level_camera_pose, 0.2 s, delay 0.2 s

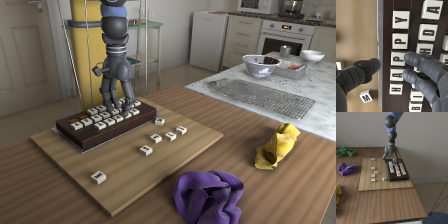R -147 377 748, 0 100 -1, -73 1 69, 35, tips 0 -30 177, 15 28 178, -15 29 178. Base. Camera 475, 2 46 89, 100 -4 0
R463594437500600499427501569035t500500500i500500500m500500500 B500500500

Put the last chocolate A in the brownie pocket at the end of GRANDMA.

R491602423501600499427501568036t500501500
